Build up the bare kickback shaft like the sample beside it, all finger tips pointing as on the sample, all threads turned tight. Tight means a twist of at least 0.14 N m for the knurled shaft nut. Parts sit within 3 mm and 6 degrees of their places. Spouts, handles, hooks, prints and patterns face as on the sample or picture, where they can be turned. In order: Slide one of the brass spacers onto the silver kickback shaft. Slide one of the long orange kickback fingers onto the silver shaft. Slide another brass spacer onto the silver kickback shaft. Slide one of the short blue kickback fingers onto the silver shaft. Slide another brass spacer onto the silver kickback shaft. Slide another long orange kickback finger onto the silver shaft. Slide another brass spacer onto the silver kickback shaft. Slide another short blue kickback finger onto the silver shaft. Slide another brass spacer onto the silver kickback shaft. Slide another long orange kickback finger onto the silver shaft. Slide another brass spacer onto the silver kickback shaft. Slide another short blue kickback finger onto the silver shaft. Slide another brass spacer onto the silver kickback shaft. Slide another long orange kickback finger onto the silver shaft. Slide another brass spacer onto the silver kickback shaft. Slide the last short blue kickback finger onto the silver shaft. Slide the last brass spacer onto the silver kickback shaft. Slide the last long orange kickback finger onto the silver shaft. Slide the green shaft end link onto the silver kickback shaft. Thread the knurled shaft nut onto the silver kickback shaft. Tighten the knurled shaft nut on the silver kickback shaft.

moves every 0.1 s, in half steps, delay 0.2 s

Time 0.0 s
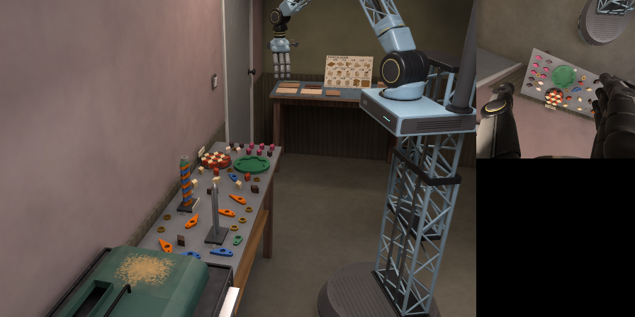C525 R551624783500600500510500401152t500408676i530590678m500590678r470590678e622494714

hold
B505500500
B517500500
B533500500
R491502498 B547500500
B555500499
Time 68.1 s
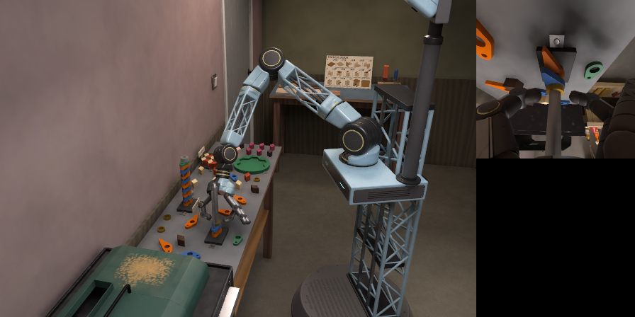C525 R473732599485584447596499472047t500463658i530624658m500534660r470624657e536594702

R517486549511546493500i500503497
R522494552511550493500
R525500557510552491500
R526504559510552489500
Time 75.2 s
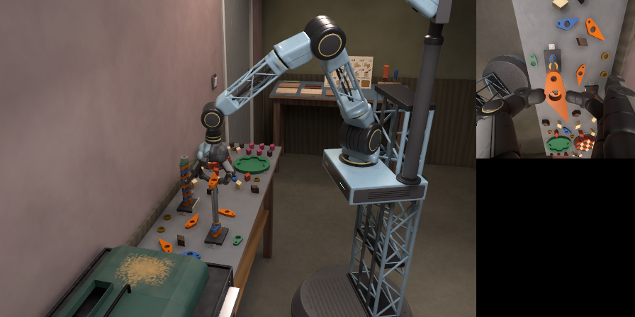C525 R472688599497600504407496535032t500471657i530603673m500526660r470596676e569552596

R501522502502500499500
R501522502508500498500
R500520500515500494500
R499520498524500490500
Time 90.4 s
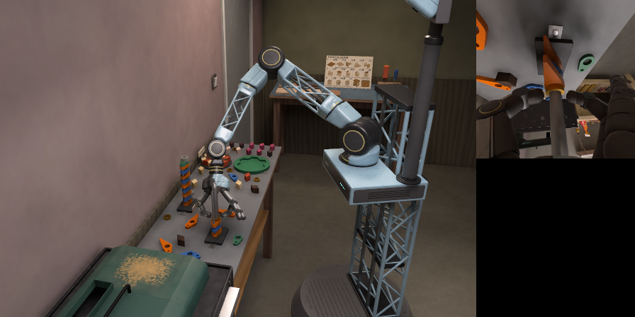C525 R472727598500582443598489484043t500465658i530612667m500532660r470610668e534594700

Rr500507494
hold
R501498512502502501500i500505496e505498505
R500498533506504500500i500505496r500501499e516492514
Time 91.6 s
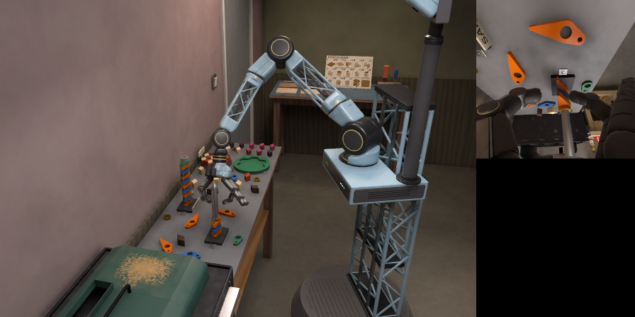C525 R472726626492591458595494470047t500463658i530621661m500534660r470624657e545582701

R500504612524514498500i500503497
R501504614524514498500i500503497e511468464
R499504614524514498500i500503497e505472464
R498502612524514498500i500503497e501478465
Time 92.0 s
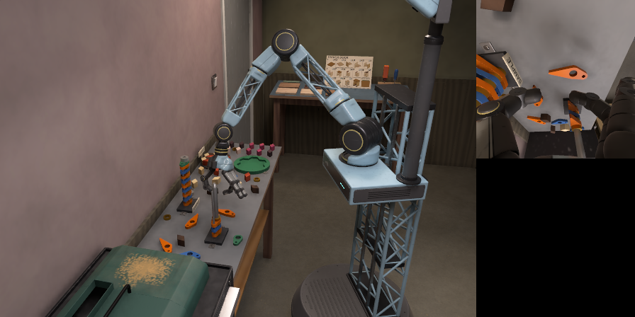C525 R472728650490596474591499460047t500463658i530619662m500534660r470624657e550574697

R496502613524514496500e496484468
R496504613524514496500e490490471
R496504613524514496500e487494472
R499504614524512496500i500506495
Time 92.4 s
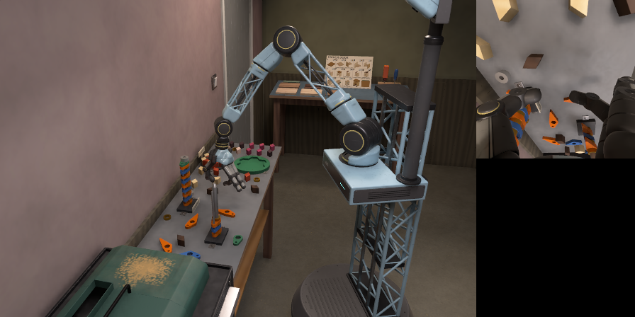C525 R472729677490599492586505450047t500463658i530616665m500534660r470624657e551570691

R498504612524512496500
R496504613523512494500
R496506611525512493500i500505496
R496506613525512493500i500505496
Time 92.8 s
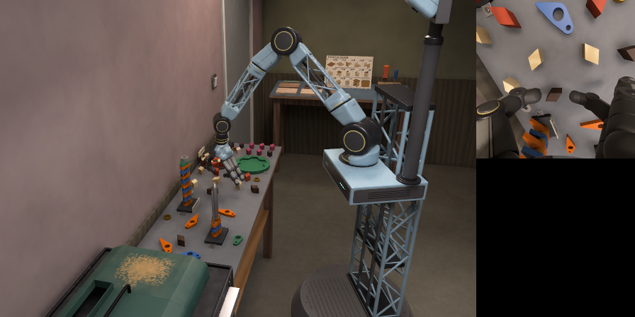C525 R471729698492600506582510444047t500463658i530617663m500534660r470624657e549570689

R496508611523512494500i500505496
R496512613523510492500i500504496
R498516612525510491500
R500518610525508491500i500503497
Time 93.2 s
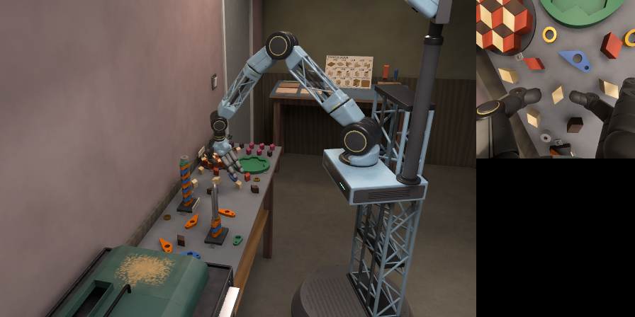C525 R471731721498598522578515439047t500463658i530622659m500534660r470624657e544574688

R500522595523508494500
R501528576517506495500i500505496
R500532548513504495500
R500528523i500502498
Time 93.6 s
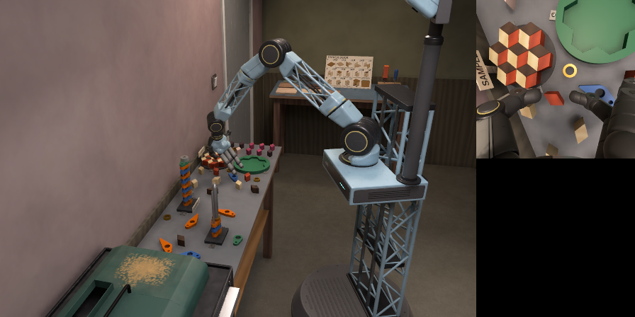C525 R471734744505593536575520437047t500463658i530622660m500534660r470624657e536582688

R498522507
hold
hold
hold
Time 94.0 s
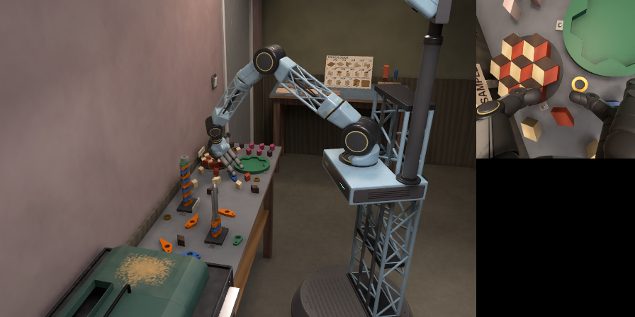C525 R471739751508591541574522437047t500463658i530625657m500534660r470625657e532588688

hold
R484502502
R468502504502500501500
R458502507r500499501
R460500506
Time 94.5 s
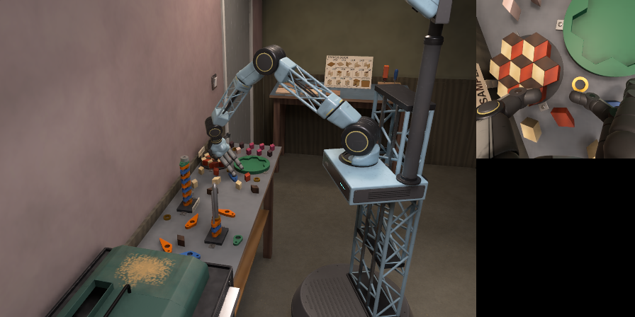C525 R470740751508591541575521437047t500463658i530625657m500534660r470625656e531589689

R469500506
R476498504r500497503
R486486502
R494472502
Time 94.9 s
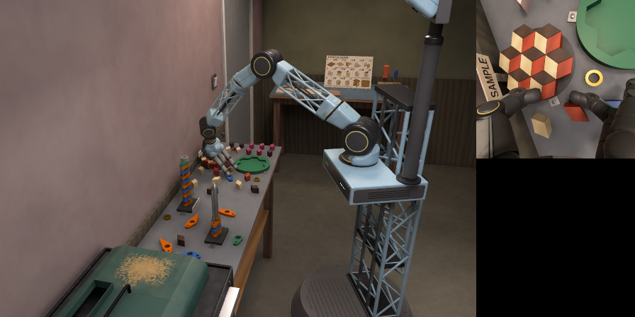C525 R462740752508591541575522437047t500463658i530625657m500534660r470627655e528593690

R500464500r500499501
R502464499r500501499
R500478500
hold
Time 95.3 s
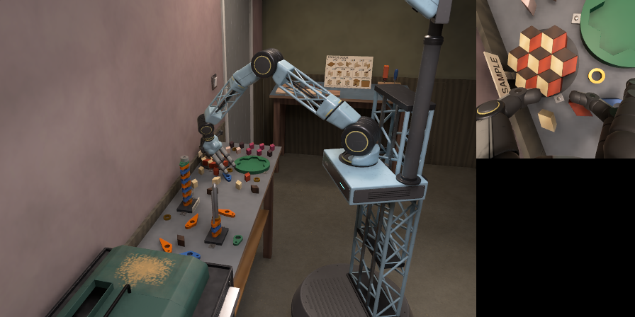C525 R461734752508591542575523437047t500463658i530625657m500534660r470624658e530590689

hold
hold
R505494497496514501500
R508490492492530502500
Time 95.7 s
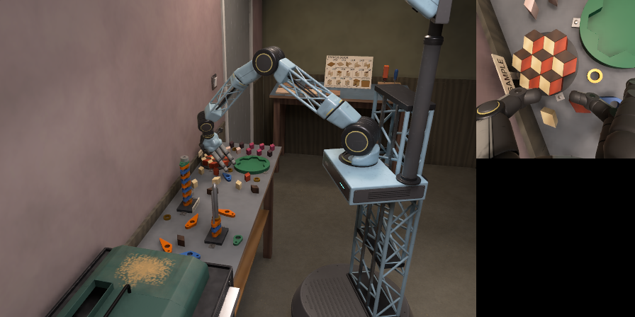C525 R461733752508591542574523437047t500463658i530625657m500534660r470625657e531589689

R511488487488548503500
R516490481486560504500
R519494477486570508500
R520500474486574510500
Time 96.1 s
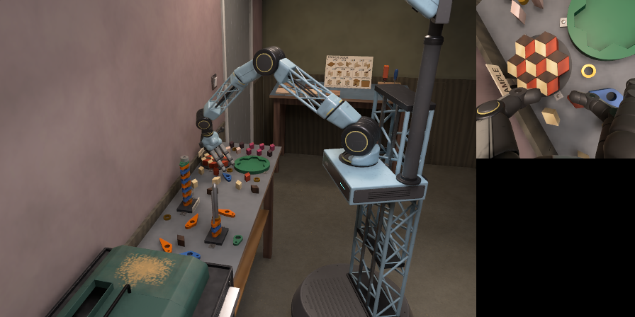C525 R463731751514592536561520423047t500463658i530625657m500534660r470625657e531590690

R522508472488576509500
R521510470488576511500
R522512467489576513500
R523512469491576515500
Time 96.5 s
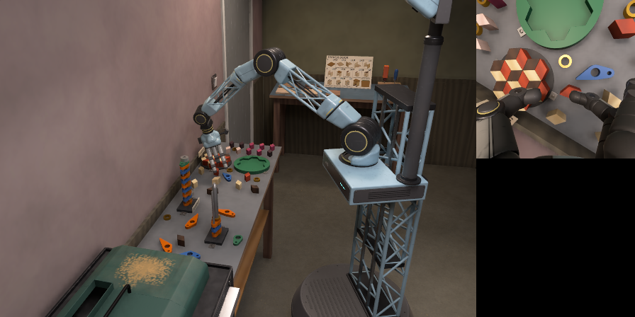C525 R467731745522596517513515402047t500463658i530625657m500534660r470625657e532591693

R523512469493576514500
R525512469496574516500
R525510469498574517500
R526512466500574516500
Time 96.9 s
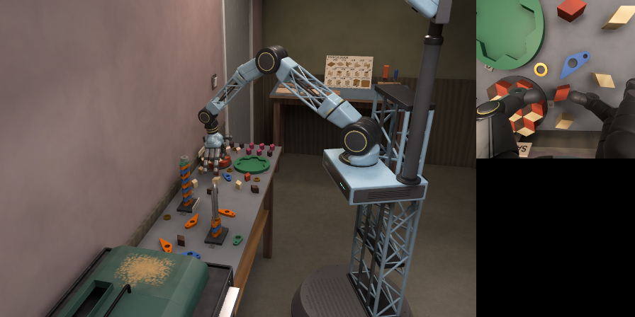C525 R472734737516599500452507412047t500463658i530625657m500534660r470625657e536587695

R522512467504574515500
R522514467504568514500
R520512472505556511500
R515514479504542507500
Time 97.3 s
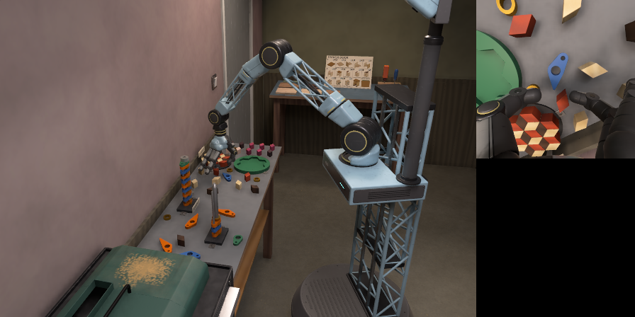C525 R476736731504600496417501444047t500463658i530625657m500534660r470625657e539582692

R507514488503528505500
R504518493501514504500
hold
R502504499500500500500
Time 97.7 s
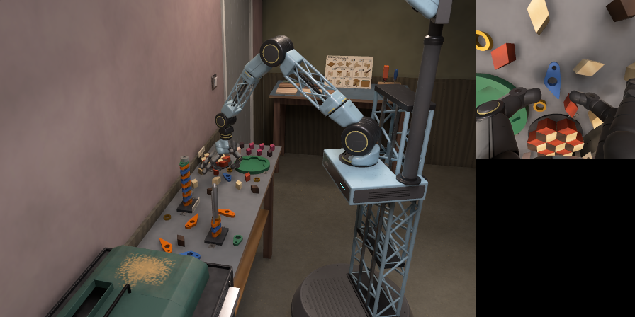C525 R479739727497600499404497474047t500463658i530625657m500534660r470625657e539578687

hold
hold
R504516499
R508532498
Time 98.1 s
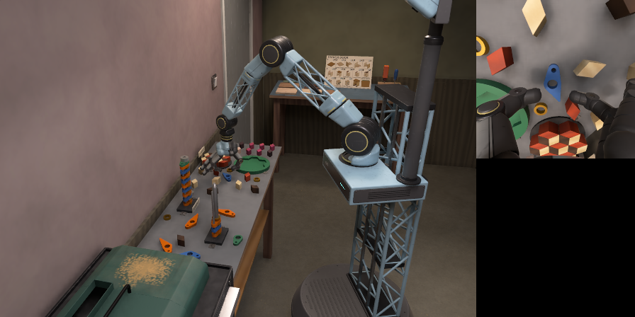C525 R479741726496600499403496476047t500463658i530625657m500534660r470625657e538579687

R507542496e481524505
R503538497
R501530498
R501520502
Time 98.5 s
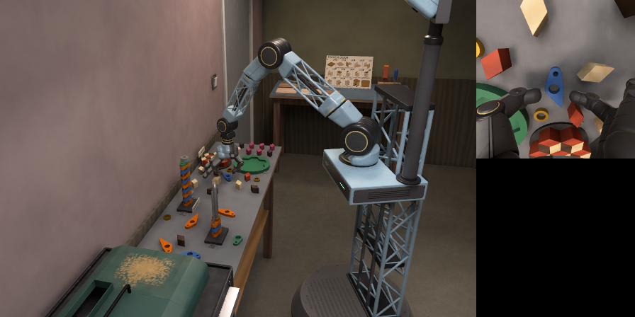C525 R480746726497600499403496476047t500463658i530625657m500534660r470625657e536582688

R501510502
hold
hold
R500502500t500501500m500498500
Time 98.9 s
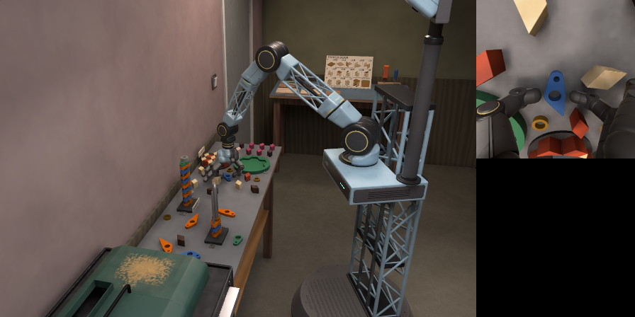C525 R480751726497600499403496476047t500463658i530625657m500534660r470625657e534585689

R500504500t500504500m500495500
Rm500495500
Rm500495500
R500502500500500500500t500504500m500495500
